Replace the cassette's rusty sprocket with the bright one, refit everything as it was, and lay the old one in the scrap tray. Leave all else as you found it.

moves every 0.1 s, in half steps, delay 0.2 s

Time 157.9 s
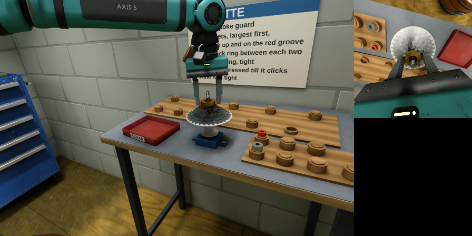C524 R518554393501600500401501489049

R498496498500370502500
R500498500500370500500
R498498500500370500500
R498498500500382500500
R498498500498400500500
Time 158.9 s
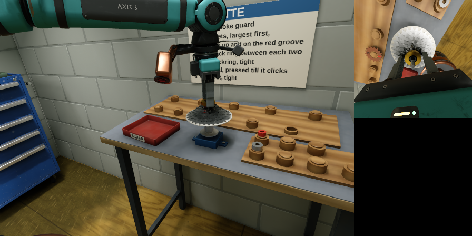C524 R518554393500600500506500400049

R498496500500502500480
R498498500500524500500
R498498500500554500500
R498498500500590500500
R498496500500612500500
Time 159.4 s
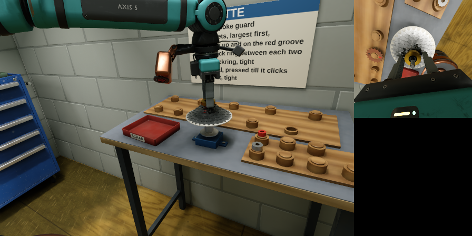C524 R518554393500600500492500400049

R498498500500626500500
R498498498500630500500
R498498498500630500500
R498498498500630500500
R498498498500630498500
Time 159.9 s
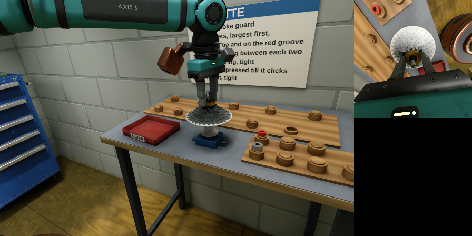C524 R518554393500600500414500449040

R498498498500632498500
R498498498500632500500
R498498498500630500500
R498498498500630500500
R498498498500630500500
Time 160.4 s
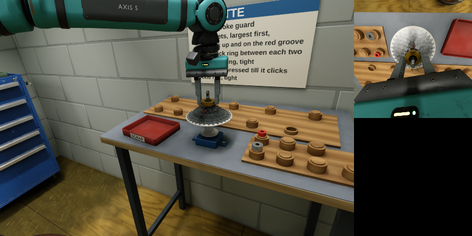C524 R518554393500600500413500549040

R498498498500630500500
R498498498500630500500
R498498498500630500500
R498498498500632500500
R498498498500632500500
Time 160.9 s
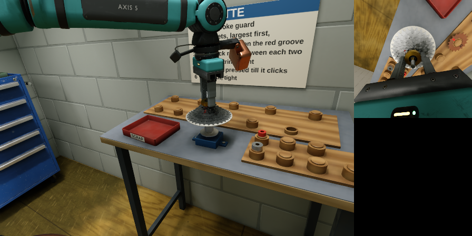C524 R518554393500600500497500600040

R498498498500630500500
R498498498500630500500
R498498498500630500500
R498498498500630500500
R498498498500630500500
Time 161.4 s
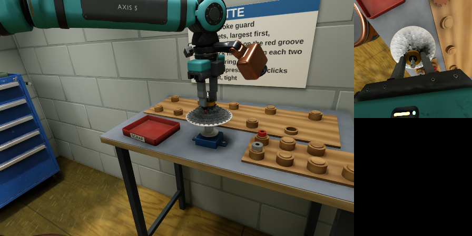C524 R518554393500600500584500553040

R498498498500630500500
R498498498500632500500
R498498498500630500500
R498498498500620500500
R498498498500604500500
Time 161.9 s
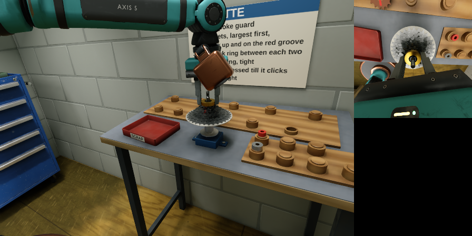C524 R518554393500600500589500455040

R498498498500574500500
R498498498500538500500
R498498498500512500500
hold
hold
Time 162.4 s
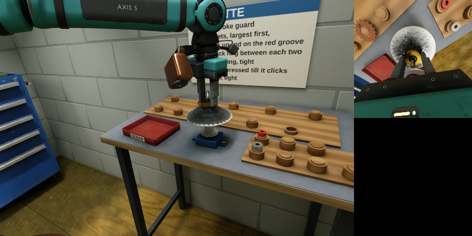C524 R518554393500600500555500416040

R498498498500470500510
R498498498500436500509
R498498498500402500500
R498496500500382500500
R498496500500372500500
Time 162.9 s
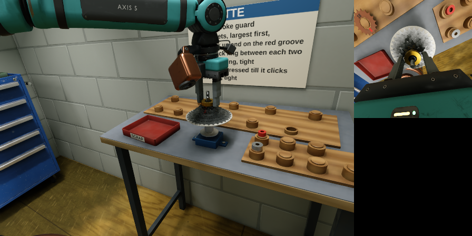C524 R518555393500600500578500438049

R498498500500370498500
R498498500500370498500
R498498500500370498500
R498496500500370498500
R498498500500370500500
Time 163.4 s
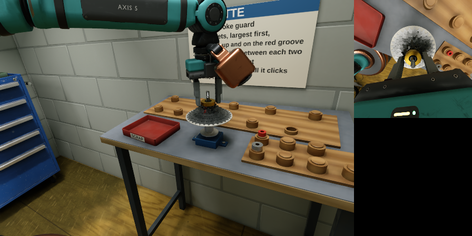C524 R518554393500600500594500534049

R498498500500370500500
R498498500500370500500
R498498498500370498500
R498496498500370498500
R498496498500370500500
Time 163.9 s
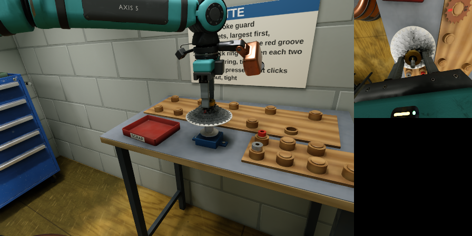C524 R518555393500600500518500598049

R498498500500368500500
R498498500502368500500
R498498500502370500500
R498496498500370500500
R500498500500370500500
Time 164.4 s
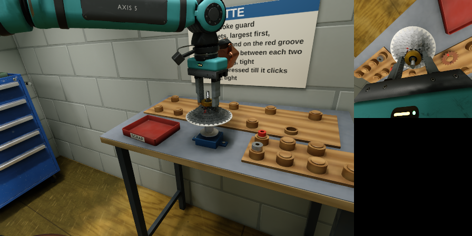C524 R518554393500600500425500566049

R498498500500370500500
R500498500500370502500
R498498498500370500500
R498498500500370500500
R498496500500370500500
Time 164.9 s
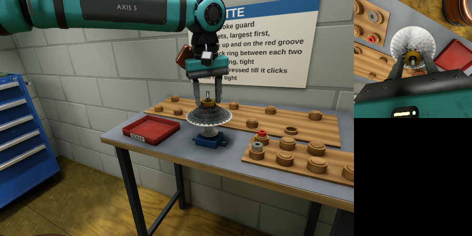C524 R518555393500600500405500469049

R498496500498370500500
R500498500498370500500
R498498500498382500500
R498498500500400502500
R498498498500436502500
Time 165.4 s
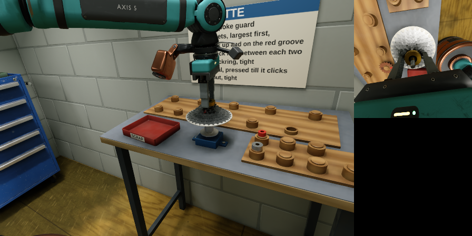C524 R518554393501600500477500403049

R498498498500468500500
hold
hold
hold
R498498500500532500480
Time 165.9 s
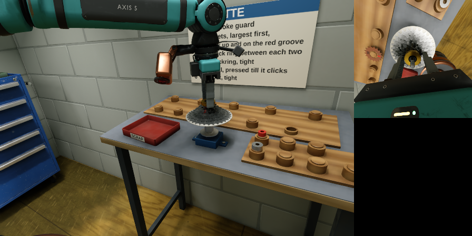C524 R518554393500600500506500400049

R498498500500564500500
R498498500500598500500
R498498498500616500500
R498498498500628500500
R498498498500630500500
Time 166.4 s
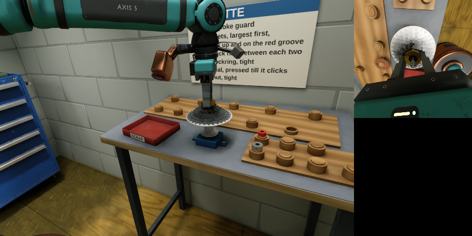C524 R518554393500600500456500410040

R498498498500630500500
R498498498500630500500
R498498498500630500500
R498498498500630500500
R498498498500630500500
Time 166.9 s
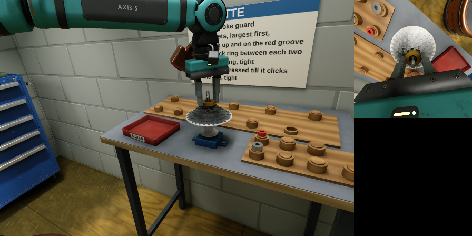C524 R518555394500600500400500492040

R498498498500632500500
R498498498500632500500
R498498498500632500500
R498498498500630500500
R498498498500630500500
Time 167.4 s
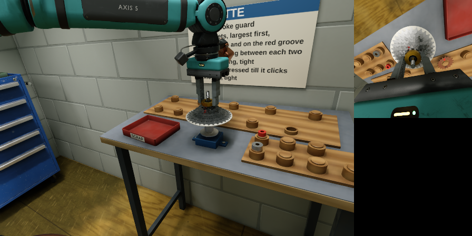C524 R518555393500600500443500582040

R498498498500630500500
R498498498500630500500
R498498498500630500500
R498498498500630498500
R498498500500630498500
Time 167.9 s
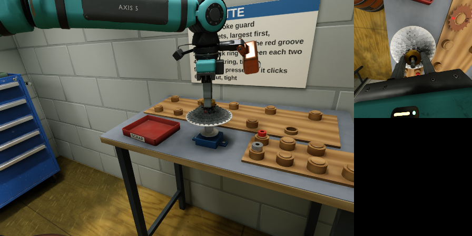C524 R518555393500600500541500591040

R498498500500630500500
R498498500500632500500
R498498500500632500500
R498498500500630500500
R498498500500630500500
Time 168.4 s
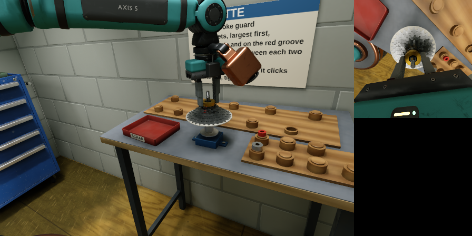C524 R518555393500600500599500511040

R498498500500630500500
R498498500500618500500
R498498500500600500500
R498498498500564500500
R498498498500532500500
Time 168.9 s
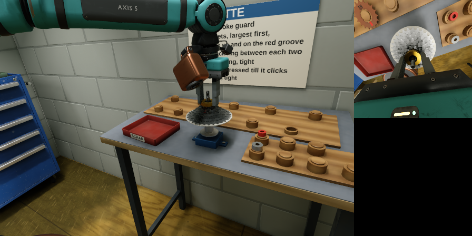C524 R518555393500600500566500425040

hold
hold
hold
R498498500500472500510
R498498500500440500500
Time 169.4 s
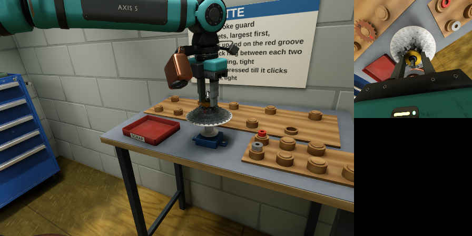C524 R518555393500600500555500416040

R498496500500406500500
R498496500500386498500
R498496500500376498500
R498498498500372498500
R498498498500372500500
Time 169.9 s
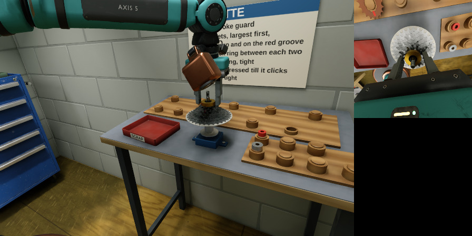C524 R518555393500600500596500471050

R498498498500370500500
R498498500500370498500
R498498500500372498500
R498498500500372498500
R498496500500372500500
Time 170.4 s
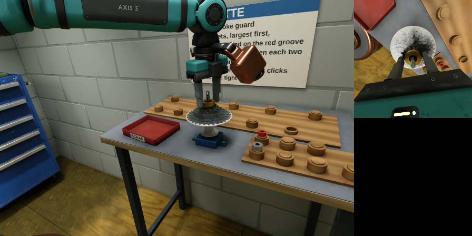C524 R518555393500600500574500567050

R498496500500370500500
R498496500500372500500
R498498498500372500500
R498498498502372500500
R498498498502372500500
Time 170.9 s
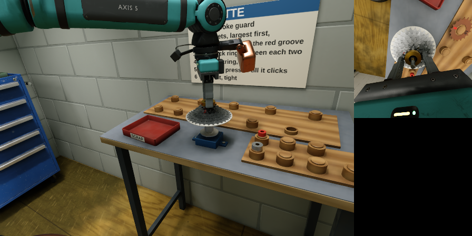C524 R518555393500600499482501598050

R498498500502372500500
R498498500500370500500
R500498500500374500500
R500498500500388500500
R500496500500410500500
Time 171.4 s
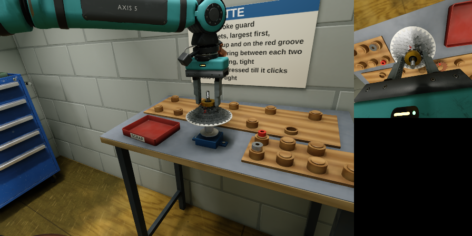C524 R518555393500600500407500536050

R498496500500444500500
hold
hold
hold
R498498498500530500480
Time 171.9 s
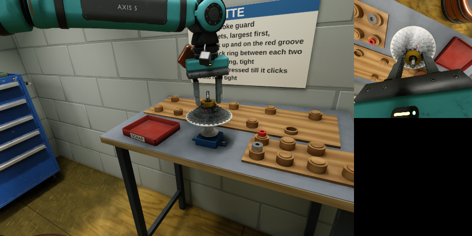C524 R518555393500600500400500494050

R498498498500562500500
R498498498500598500500
R498498500500616500500
R498498500500626500500
R498498500500628500500
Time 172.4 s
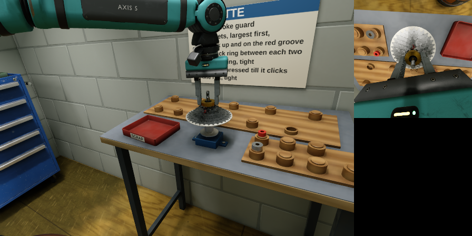C524 R518555393500600500410500544039

R498498500500616500500
R498498500500600500500
R498498498500582500500
R498498498500572500500
R498498498500566500500
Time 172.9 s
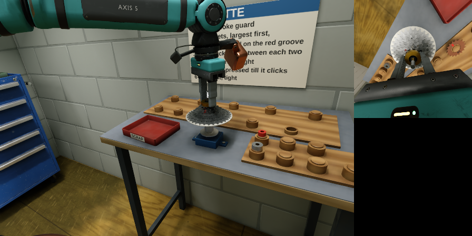C524 R518555393500600500476500597039

R498498498500562500500
R498498500500562498500
R498498500500562498500
R498498498500562500500
R498498498500562500500
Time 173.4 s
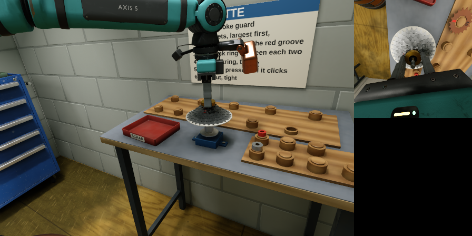C524 R518555393500600500526500596039

R498498498500562500500
R498498498500564500500
R498498498500564500500
R498498498500564500500
R498498498500564498500
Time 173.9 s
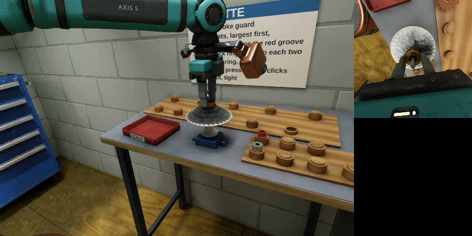C524 R518555393500600500569500572039

R498498498500562498500
R498498498500552500500
R498498500500492500500
hold
hold
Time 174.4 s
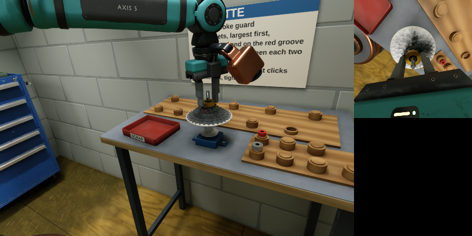C524 R518555393500600500590500543040

hold
hold
R498496498500498500510
R498494498500500500509
R498484500
R498470500
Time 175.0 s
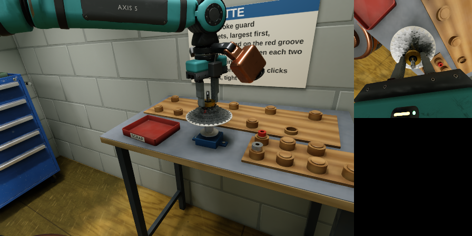C524 R518555393500600500585500552049

R498442500
R500422498500494500500
R512418495500470500500
R529438490500440500500
R559478482500410500500
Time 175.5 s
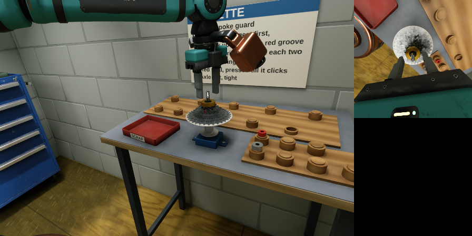C524 R518544393500600500584500554048

R582518476500392500500
R602560469500382500500
R611586466500380500500
R607602467500380500500
R598606471500380500500
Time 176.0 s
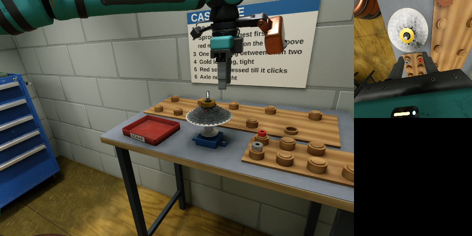C524 R534545389500600500524500597048

R578600475502386500500
R557590482502398498500
R533572488502422498500
R514550495500456498500
R502528498
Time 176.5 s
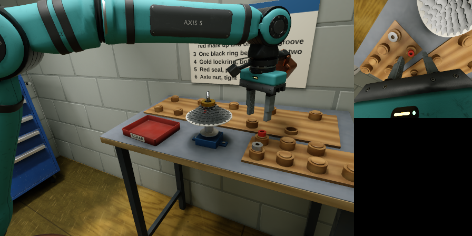C524 R554568383499600500440499580048

hold
hold
hold
R498506500500500500483
R498516500
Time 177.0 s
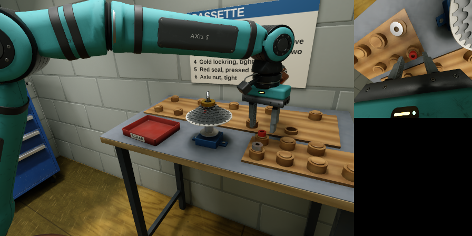C524 R555574382500600500430500572048

R498524500
R498522502
R498514502
hold
hold
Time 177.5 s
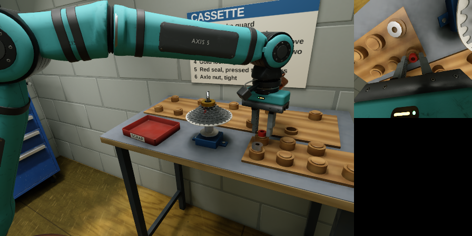C524 R555578383500600500430500572031

hold
R498496500500500500479
hold
hold
hold
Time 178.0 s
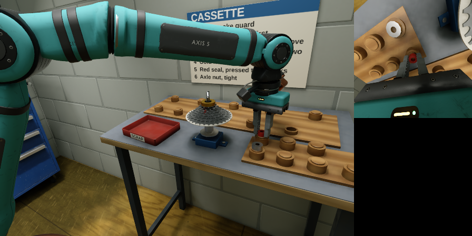C524 R555579383500600500430500572020

R498492500
R498480500
R494458502
R482432505
R461408511
R435390517
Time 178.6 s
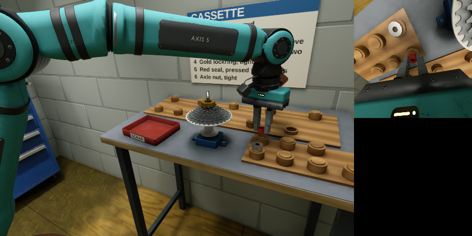C524 R554573383500600500430500572020

R412382524
R396380531
R391394533
R394418531
R408450526
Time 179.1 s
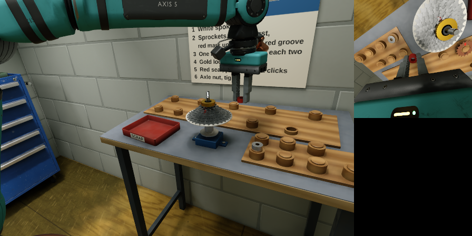C524 R535547388500600500430500572020

R424476521
R443492516
R461496509
R478502504
R490510501
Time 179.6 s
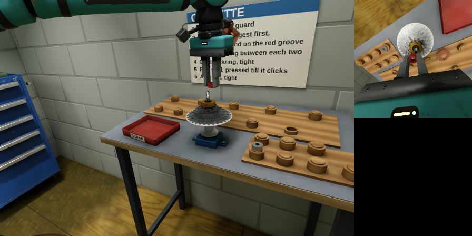C524 R519541393500600500430500572020

R494512500
hold
hold
R498498500
hold
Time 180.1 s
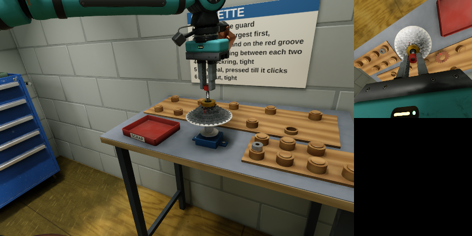C524 R518543393500600500430500572020

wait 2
R498500500
R500502500
R500504500
R498502500
hold
R496500498
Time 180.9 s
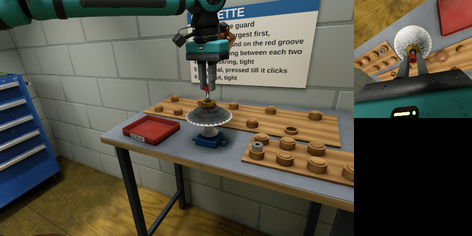C524 R518544394500600500430500572020

R500500498
hold
R498498498
R498500498
R498500500
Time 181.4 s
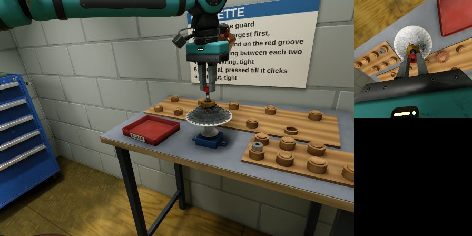C524 R518544393499600500430500572020

R498502502
R498502502
R498504500
R498506498
hold
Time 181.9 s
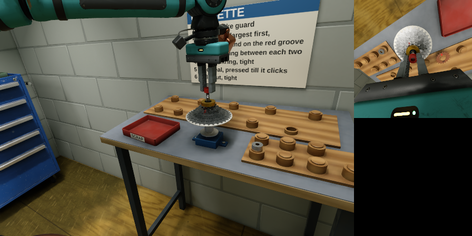C524 R518545394500600500430500572020

hold
hold
R498506500
R498516500
R498522500
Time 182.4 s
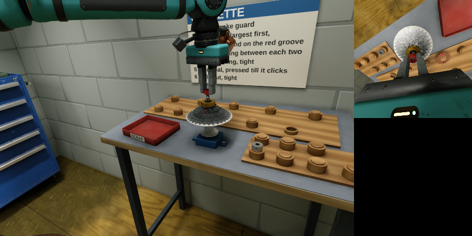C524 R518547393500600500430500572020

R498524500
R498522500
R498522500
R500516500
R500522500
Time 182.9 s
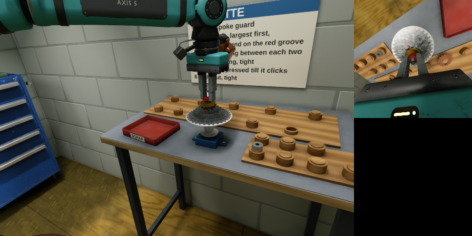C524 R518551393500600500430500572020

R500526500
R500528500
R500522500
R500518500
R500510500
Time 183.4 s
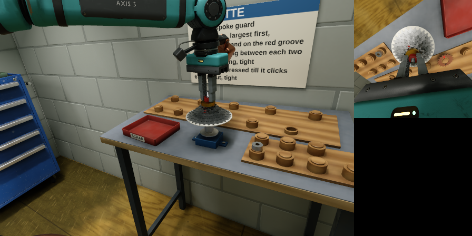C524 R518552393500600500430500572020

R500506500
hold
R500504500
hold
hold
R500500500
R500496500
R500494500
hold
hold
R498498500
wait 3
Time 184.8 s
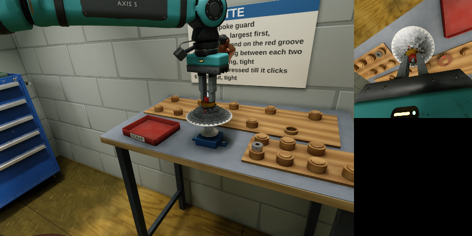C524 R518552393500600500430500572020

R498496500500500500516
R498494500
R500492500
hold
R498492500
